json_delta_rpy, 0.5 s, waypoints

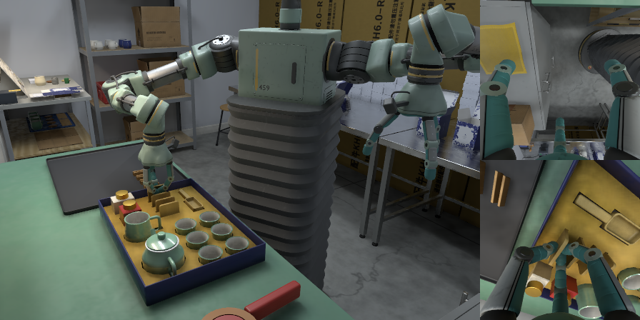R 399 -245 961, -2 -5 -100, 51 86 -6, 2, tips 0 -11 147, 6 5 145, -6 5 145. L 376 404 1181, 0 0 -100, 0 -100 0, 142, tips 0 82 147, 71 -41 147, -71 -41 147. Base. Camera 1157 428 1456, -82 -43 -38, -47 88 0

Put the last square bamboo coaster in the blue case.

{"right": {"position": {"x": 0.0, "y": -0.2, "z": -11.5}, "grip": 0.00, "thumb": {"thumb_x": 0.0, "thumb_y": 8.0, "thumb_z": -4.0}, "index": {"index_x": -7.0, "index_y": -5.0, "index_z": -5.0}, "middle": {"middle_x": 7.0, "middle_y": -5.0, "middle_z": -5.0}}, "left": {"position": {"x": -0.2, "y": -0.2, "z": 0.1}, "rotation": {"roll": 0.1, "pitch": 0.0, "yaw": 0.0}}}
